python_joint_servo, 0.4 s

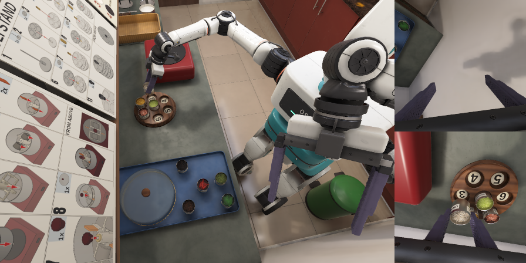R joints 108 89 -106 91 -98 68 -159, 482 -591 106, 40 -13 -91, 30 95 0, 49. L joints 161 12 -119 81 -63 111 -111, 427 190 487, 37 54 -76, -47 81 35, 128. Torso joints 327. Base. Camera 649 134 884, -27 -42 -86, -86 52 2
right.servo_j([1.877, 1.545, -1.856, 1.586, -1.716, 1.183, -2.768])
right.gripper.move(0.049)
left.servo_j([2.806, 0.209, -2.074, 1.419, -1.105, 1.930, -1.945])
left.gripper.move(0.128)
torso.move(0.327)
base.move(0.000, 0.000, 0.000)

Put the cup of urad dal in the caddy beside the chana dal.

right.servo_j([1.850, 1.546, -1.871, 1.590, -1.722, 1.143, -2.758])
right.gripper.move(0.039)
